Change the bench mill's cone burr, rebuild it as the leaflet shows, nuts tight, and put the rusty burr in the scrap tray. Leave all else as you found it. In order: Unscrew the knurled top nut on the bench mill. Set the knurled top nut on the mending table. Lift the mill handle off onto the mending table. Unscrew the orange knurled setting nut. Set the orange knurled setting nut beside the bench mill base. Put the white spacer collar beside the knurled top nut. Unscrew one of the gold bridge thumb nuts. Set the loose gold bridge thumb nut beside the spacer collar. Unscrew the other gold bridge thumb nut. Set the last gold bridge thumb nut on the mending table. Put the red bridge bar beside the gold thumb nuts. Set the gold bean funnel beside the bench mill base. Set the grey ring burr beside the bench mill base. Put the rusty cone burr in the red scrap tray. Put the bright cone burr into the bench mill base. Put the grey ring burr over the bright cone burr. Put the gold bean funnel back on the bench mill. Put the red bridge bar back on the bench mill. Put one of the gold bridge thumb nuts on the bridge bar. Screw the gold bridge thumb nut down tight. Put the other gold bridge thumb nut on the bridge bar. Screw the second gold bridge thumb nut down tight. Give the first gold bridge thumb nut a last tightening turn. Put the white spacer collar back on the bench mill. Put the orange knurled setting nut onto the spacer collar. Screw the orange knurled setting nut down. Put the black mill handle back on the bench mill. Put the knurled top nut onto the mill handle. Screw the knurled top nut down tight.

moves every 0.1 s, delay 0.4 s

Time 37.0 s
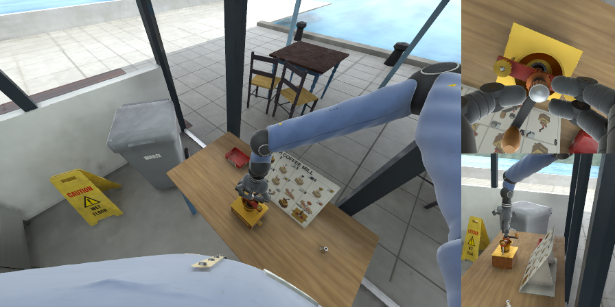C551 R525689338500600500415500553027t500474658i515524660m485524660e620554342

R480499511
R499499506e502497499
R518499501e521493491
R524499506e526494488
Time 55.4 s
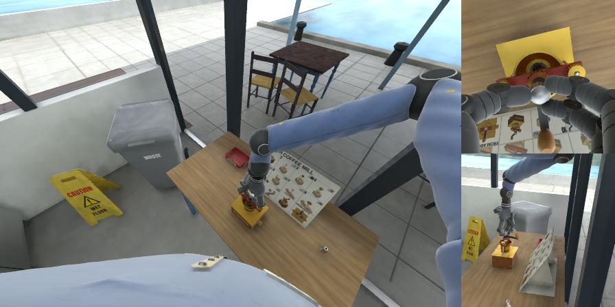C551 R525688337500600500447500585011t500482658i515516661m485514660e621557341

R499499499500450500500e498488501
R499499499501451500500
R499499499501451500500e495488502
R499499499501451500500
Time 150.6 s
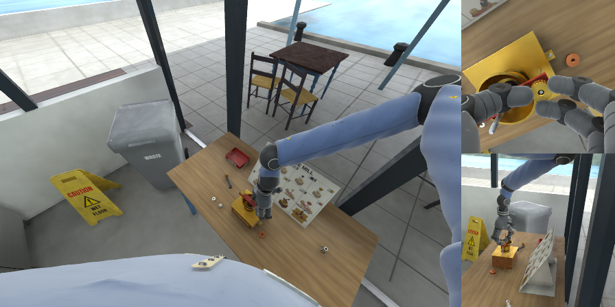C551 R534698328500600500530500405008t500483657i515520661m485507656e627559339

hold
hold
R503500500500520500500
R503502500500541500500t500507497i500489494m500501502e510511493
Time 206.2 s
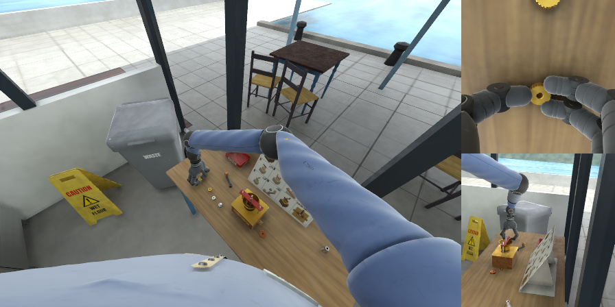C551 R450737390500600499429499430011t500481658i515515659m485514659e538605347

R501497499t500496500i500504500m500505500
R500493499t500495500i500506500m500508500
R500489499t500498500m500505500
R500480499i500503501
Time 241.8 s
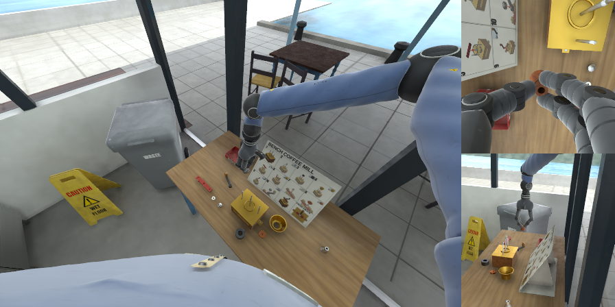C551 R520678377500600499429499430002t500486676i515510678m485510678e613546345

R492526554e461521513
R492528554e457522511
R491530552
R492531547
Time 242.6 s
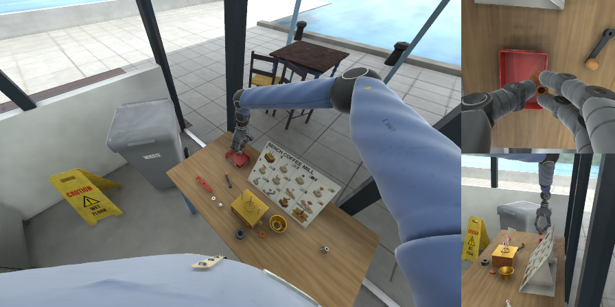C551 R514699424499600498429498430002t500486676i515510678m485510678e584562355

R498514504
R499507500
R500502499
hold
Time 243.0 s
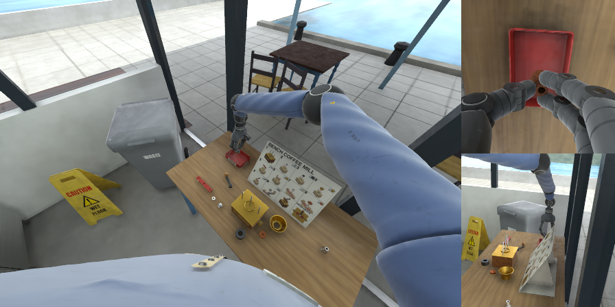C551 R513712436499600499429498430002t500486676i515510678m485510678e568574356

hold
hold
hold
hold
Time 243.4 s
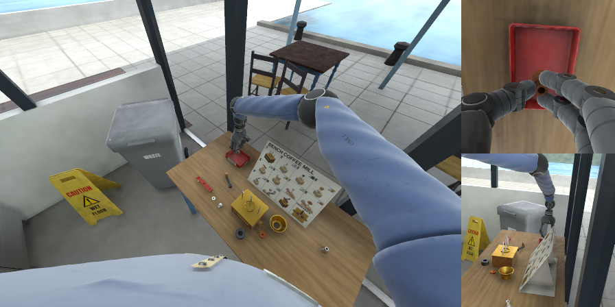C551 R512715437500600500429499430002t500486676i515510678m485510678e565577355

hold
R500499498
hold
hold
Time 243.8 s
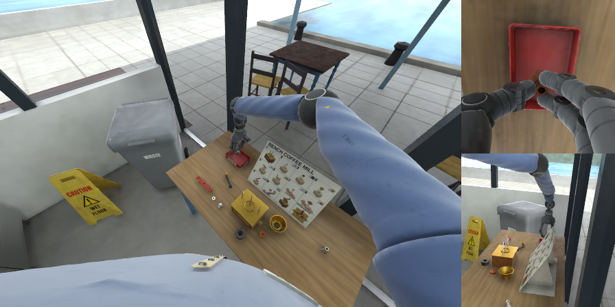C551 R512715437500600500429500430002t500486676i515510678m485510678e565577355

hold
R500509497
R500520494
R499526494
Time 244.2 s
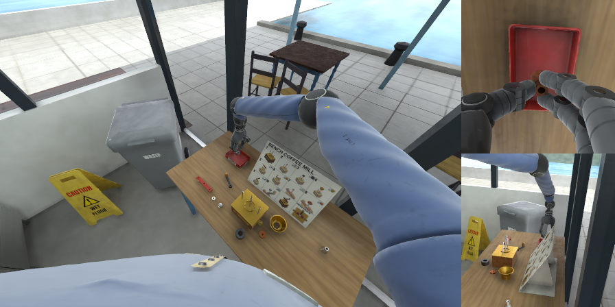C551 R513715437500600500429500430002t500486676i515510678m485510678e566577355

R499523497
R499517499
R500511499
R500504499
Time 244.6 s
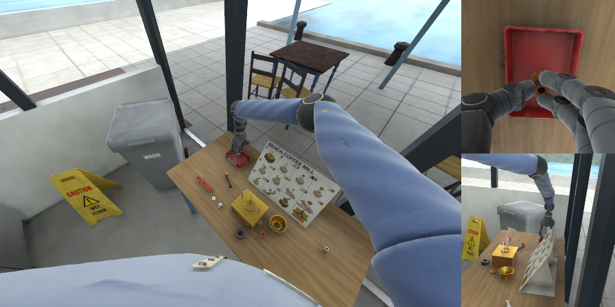C551 R513721435500600500429499430002t500486676i515510678m485510678e565580355

R500502498
hold
hold
Rt500506497i500495498m500496498
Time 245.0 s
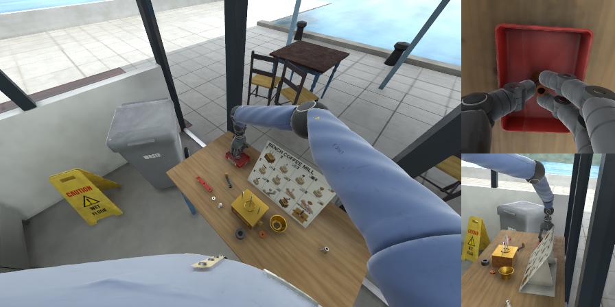C551 R513727435499600500429499430001t500486676i515510678m485510677e562586354

R500501498t500500499i500502499m500503499
Rt500493500i500510500m500510500
R500500498t500490501i500512501m500512501
R499498498t500491501i500511501m500512502
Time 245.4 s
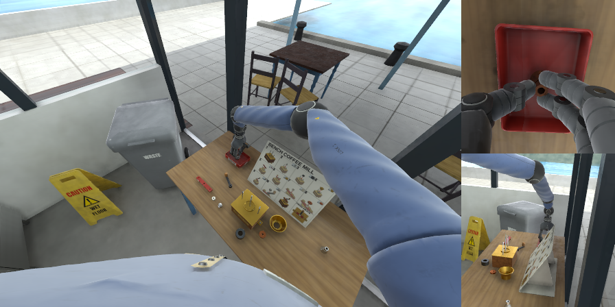C551 R513727436499600500429499430001t500486676i515510678m485509677e562587354

Ri500505501m500506501
R499497499t500499500m500502500
R500496499
R500493499
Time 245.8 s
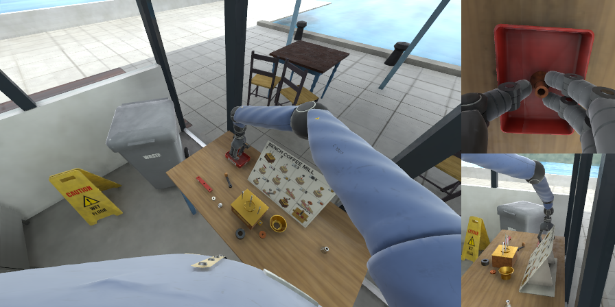C551 R513728435500600500429500430019t500478676i515520678m485519678e562587354

R500488499
R500478499e504485504
R500467498
R501456496
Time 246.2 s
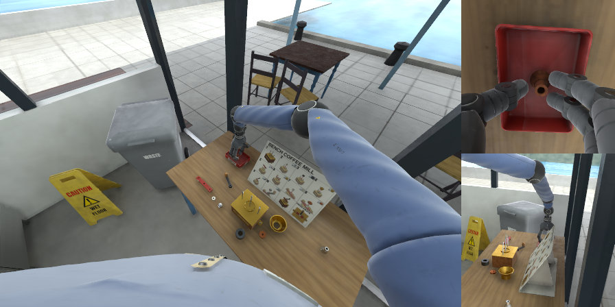C551 R513727435500600500429500430025t500476676i515523679m485523678e562586354

R503448494
R507443489
R511441483e532460499
R517443476e537458497
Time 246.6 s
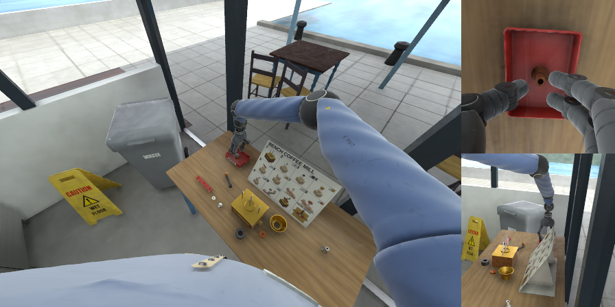C551 R513716435500600500429500430025t500476676i515523679m485523678e567578355

R521447471
R525455464
R529460459
R532468455
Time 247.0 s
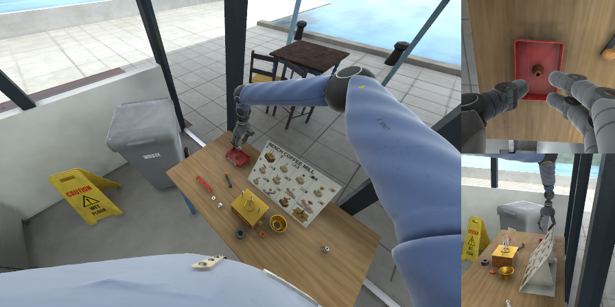C551 R517693430500600501429501430025t500476676i515523679m485523678e580561355

R533475452e549480479
R535482450
R536487448
R536493448
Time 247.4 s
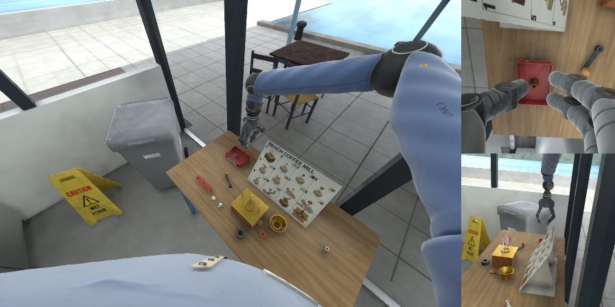C551 R528674414500600501428501430025t500476676i515523679m485523678e601546350

R536497447e546495471
R537501447
R537503448
R536506448
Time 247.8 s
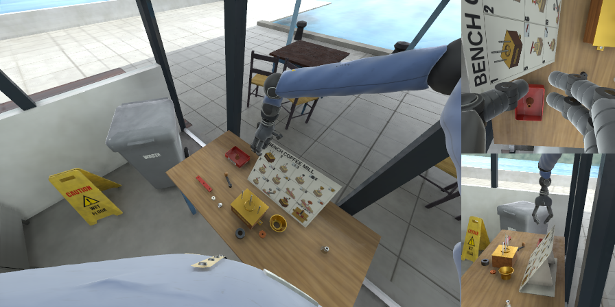C551 R543667394500600501429501430025t500476676i515523679m485523678e622538340

R536508448e539504466
R536510448e538505464
R535512449e539508461
R535515449e539512458
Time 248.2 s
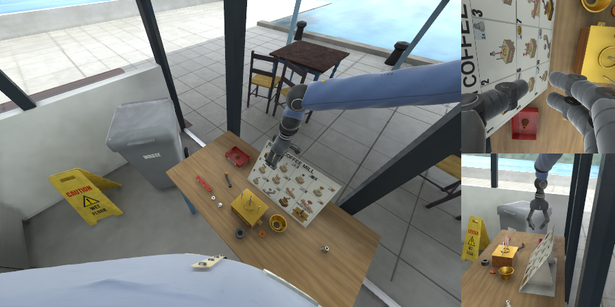C551 R558668372499600501429500430025t500476676i515523679m485523678e642537327

R535515450e536512457
R535517450e535512455
R534518451500500499500
R534521451
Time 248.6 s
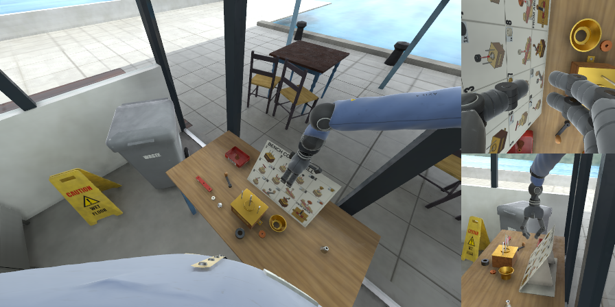C551 R573674351499600500429500430025t500476676i515523679m485523678e658539312

R533523451
R533524453e528517446
R532526453
R532529454
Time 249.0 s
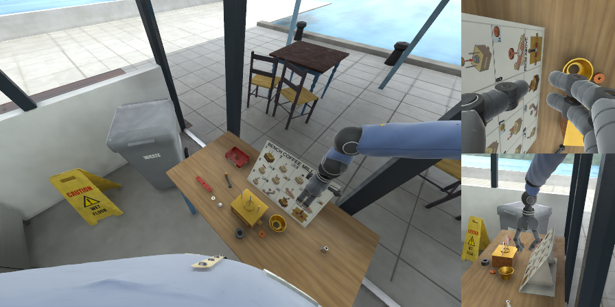C551 R588682331500600500429500430025t500476676i515523679m485523678e672544293

R531530456
R528532459e517517446
R524532465e512516453
R518530473e508522458
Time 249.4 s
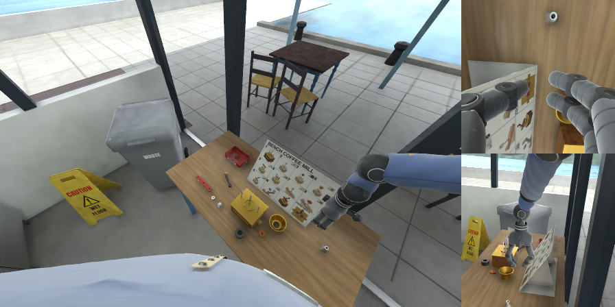C551 R602692311500600500429500430025t500476676i515523679m485523678e684551272

R513527481e506527461
R507521488e502525472
R503514494e501516483
R500506498
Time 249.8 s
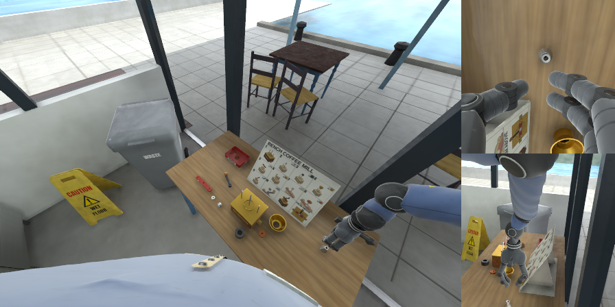C551 R613706295499600500429499430025t500476676i515523679m485523678e690559251

hold
hold
hold
hold
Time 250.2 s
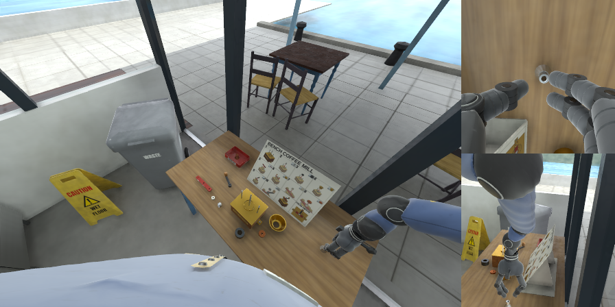C551 R616715291500600500429499430025t500476676i515523679m485523678e691568241

hold
R498498500
R498498501
hold
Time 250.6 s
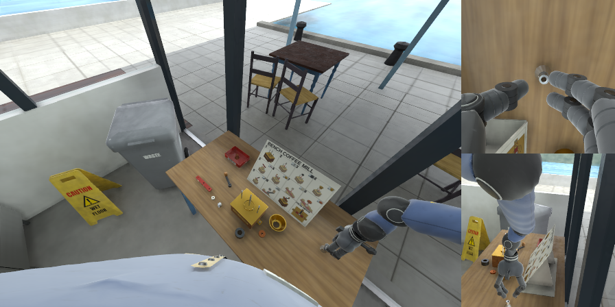C551 R616715291500600500429500430025t500476676i515523679m485523678e691569240

hold
hold
R495509498e498511498
R492520497e496522499
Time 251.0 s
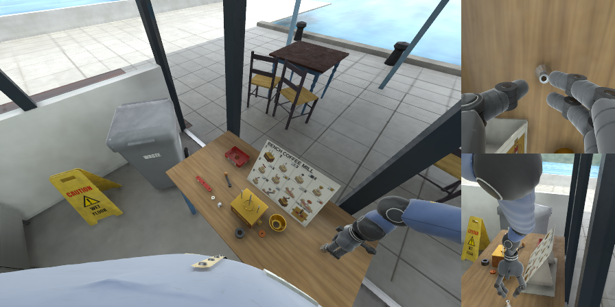C551 R616715291499600500429500430025t500476676i515523679m485523678e691568240

R493525497
R496523499
R498517499
R498511499
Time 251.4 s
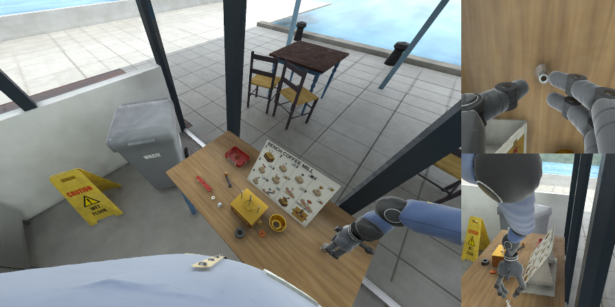C551 R615718291500600500429499430025t500476676i515523679m485523678e691570241

R499504499
R499501499
hold
hold
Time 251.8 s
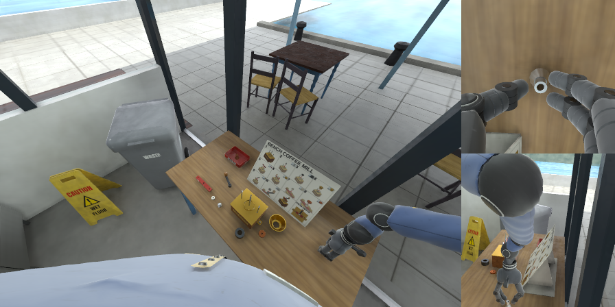C551 R614727291500600500429499430025t500476676i515523679m485523678e690578243

Rt500504500i500495499m500496500
Rt500505500i500494499
Rt500505500i500494500m500495500
Rt500505500i500495500m500495500
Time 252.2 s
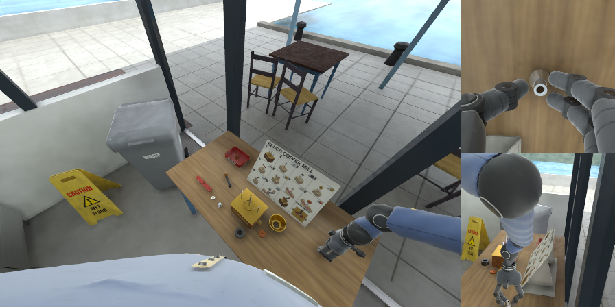C551 R614728291499600500429500430025t500476676i515523679m485523678e689578243

Rt500505500i500495500m500495500
Rt500505500i500495500m500495500
Rt500505500i500495500m500495500
Rt500499500i500500499m500495500
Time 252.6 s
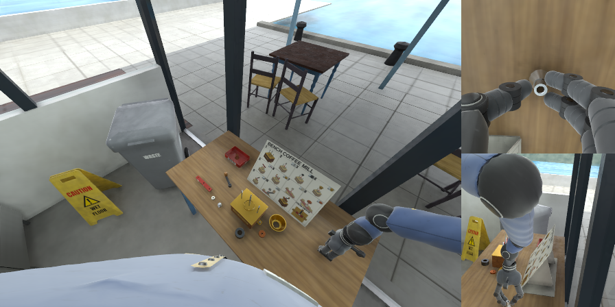C551 R614728291499600500429500430014t500481676i515517678m485518678e689578243

Ri500500499m500495500
Rm500495500
Rt500505498i500497499m500499499
Rt500508498i500494499m500498498
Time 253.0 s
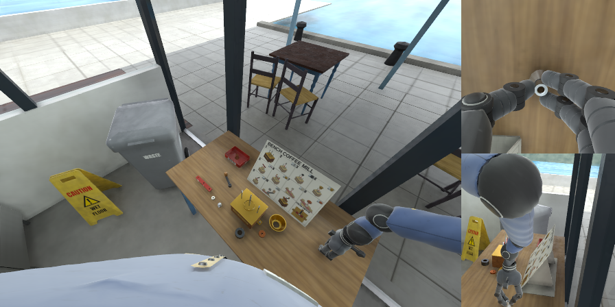C551 R614728291499600500429500430005t500485677i515513679m485512678e689578243

Rt500508498m500497498
Ri500494498
hold
Ri500493497
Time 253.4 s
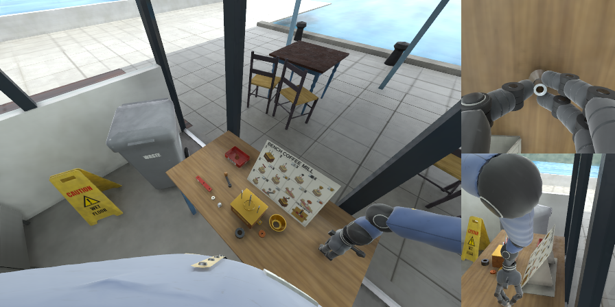C551 R614728291499600500429500430004t500485676i515513678m485509678e689578243

hold
R499497500
R499492500
R499485500
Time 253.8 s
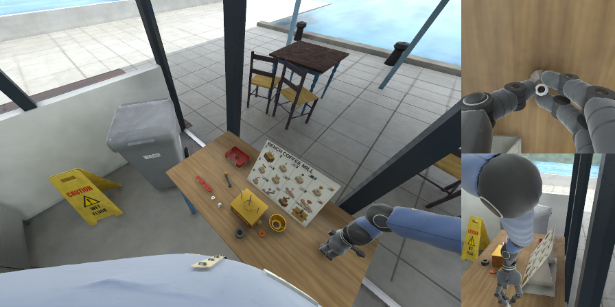C551 R614728291499600500429500430002t500487677i515513678m485508677e690578243

R497475500
R494466501
R485460507t500507497i500493497e501484507
R473458513t500508497i500492497e498486524
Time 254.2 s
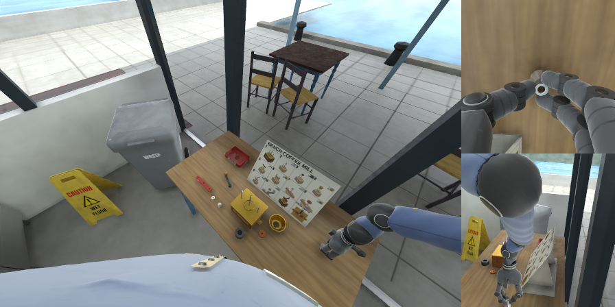C551 R614726291499600500429500430002t500487677i515513678m485508677e690578242

R462459521m500498499e492489544
R454461524i500491496
R450464526t500508497i500490496
R448466526
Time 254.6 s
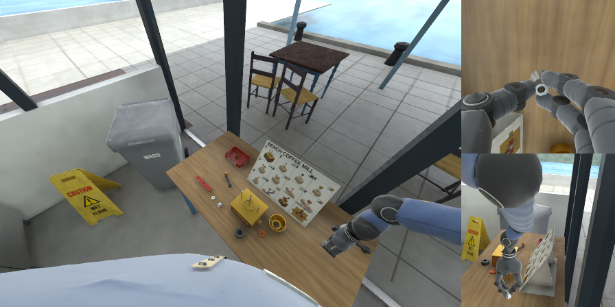C551 R610712293499600501429500430001t500487676i515513678m485508677e690573242

R447469526e472490570
R446470526e468487570
R446472527e463488567
R445474528e461488563
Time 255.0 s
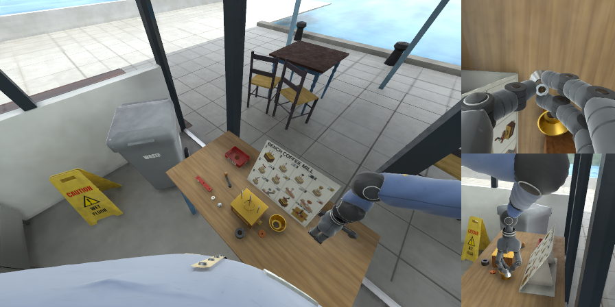C551 R592697303500600501429500430000t500487676i515513678m485508677e686569263

R445475528e459488558
R445476528e457487554
R444478528e455488550
R444480528e453485547
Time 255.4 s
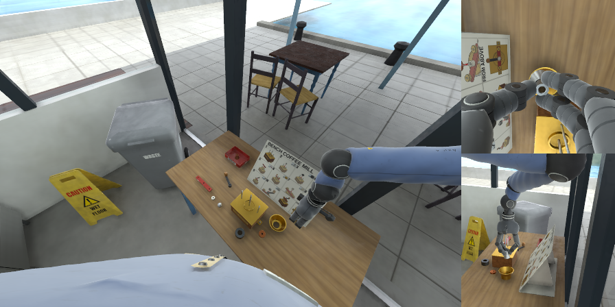C551 R570685314500600500429500430000t500488676i515513678m485508677e672565294

R446483526499500501500e449469544
R450486524e446452540
R458490521e456465529
R467496516m500499500e469489518
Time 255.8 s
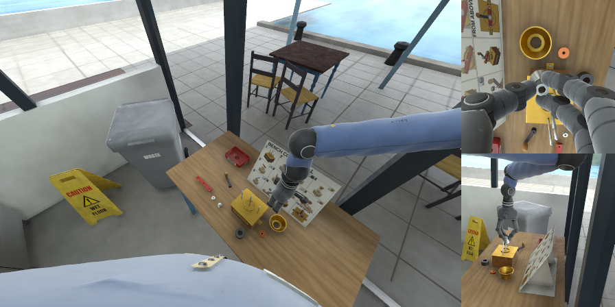C551 R548676326500600500429500430000t500488676i515513678m485508677e652559319

R479502510e485502509
R489506506e494506504
R495505502e498506501
R497501500501500500500e500504500
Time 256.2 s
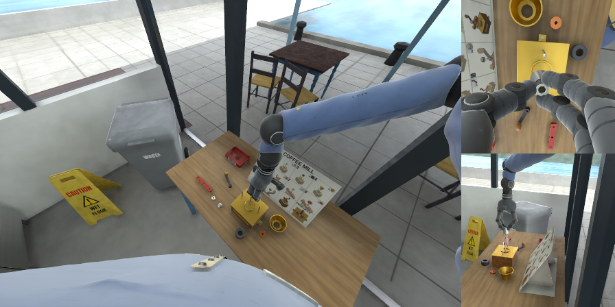C551 R530671336500600499429500430000t500488676i515513678m485508677e629544337

hold
hold
Ri500489495m500499500
hold
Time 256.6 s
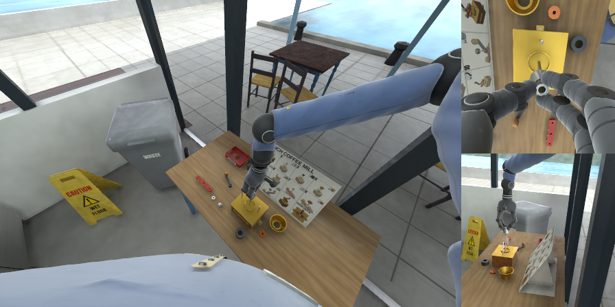C551 R525673339500600499429499430000t500488676i515513678m485508677e623545340

R500499499
hold
hold
hold
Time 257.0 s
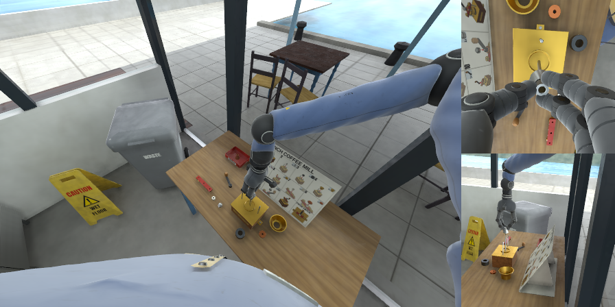C551 R525673338500600500429500430000t500488676i515513678m485508677e623546341

hold
R499501500
R499502501
R499503500
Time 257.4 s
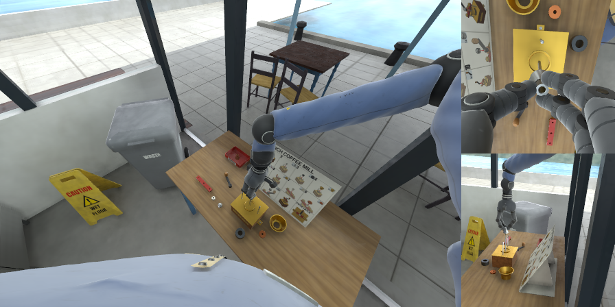C551 R525673338500600500429500430000t500488676i515513678m485508677e623546340

R498504499
R498505499
R498505499
R499504499
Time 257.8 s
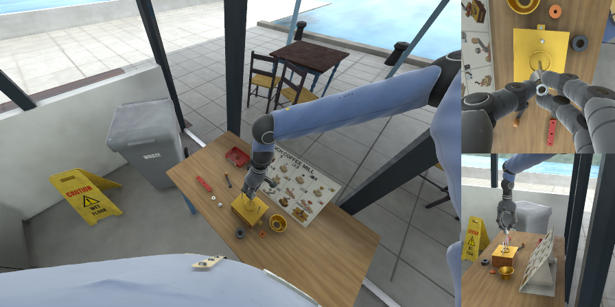C551 R525674339500600500429500430000t500488676i515513678m485508677e623546340

R499504499
R499504499
R499505499
R499504499
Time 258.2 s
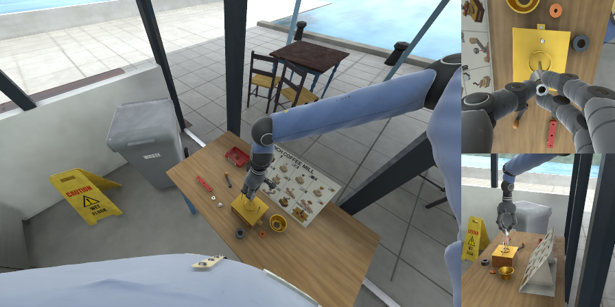C551 R525677339500600500429500430000t500488676i515513678m485508677e623548341

R498504500
R498504500
R498505499
R499505499
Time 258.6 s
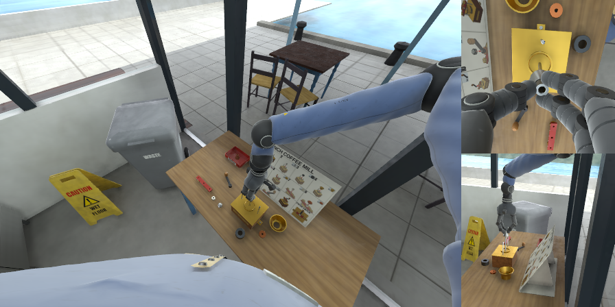C551 R525679339500600500429500430000t500488676i515513678m485508677e623550341

R499504499
R499504499
R499503499
hold
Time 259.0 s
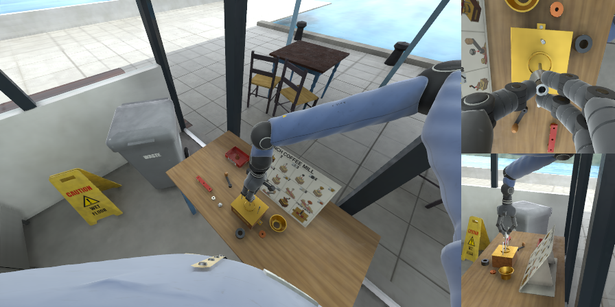C551 R525681339500600500429500430000t500488676i515513678m485508677e623552341

hold
hold
R499506499
R498514499
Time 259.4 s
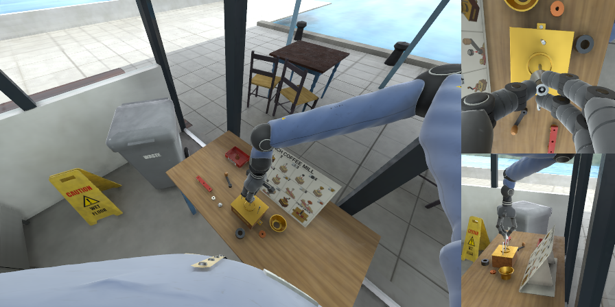C551 R525683339500600500429500430000t500488676i515513678m485508677e623554341

R498524499e500518500
R499530500e499523499
R499531500e499523499
R499529499
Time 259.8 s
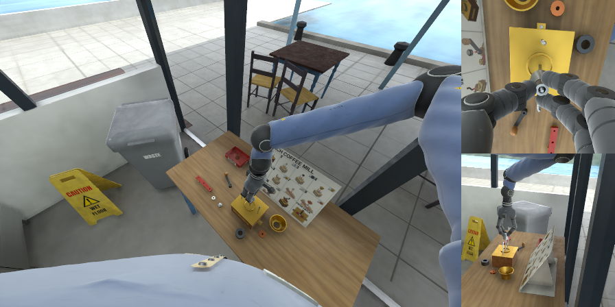C551 R525685339500600500429500430000t500488676i515513678m485508677e623555341

R499524499
R499518499
R499512499
R499508499
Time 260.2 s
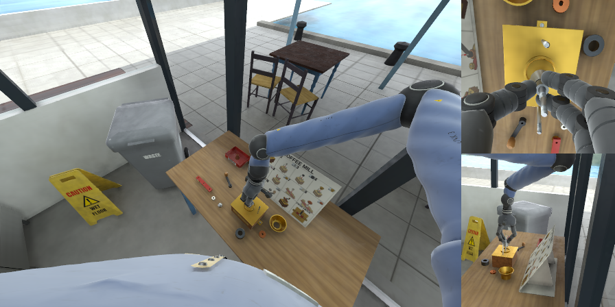C551 R525698339500600500429500430000t500488676i515513678m485508677e621563341

hold
hold
hold
hold
